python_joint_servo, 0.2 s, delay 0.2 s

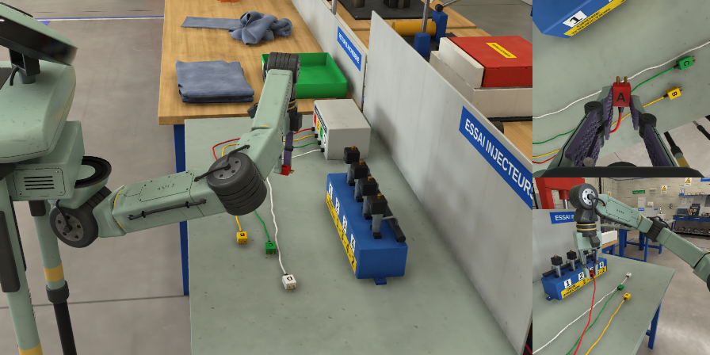R joints 27 108 -70 93 -69 108 -79, 672 193 154, -1 0 -100, -47 -88 0, 23. Torso joints 534. Base. Camera 465 -1215 889, 11 87 -48, 99 -12 1
arm.servo_j([0.463, 1.892, -1.223, 1.622, -1.205, 1.885, -1.372])
arm.gripper.move(0.023)
torso.move(0.534)
base.move(0.000, 0.000, 0.000)

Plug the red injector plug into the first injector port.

arm.servo_j([0.315, 1.899, -1.266, 1.290, -1.318, 1.944, -1.877])
arm.gripper.move(0.014)
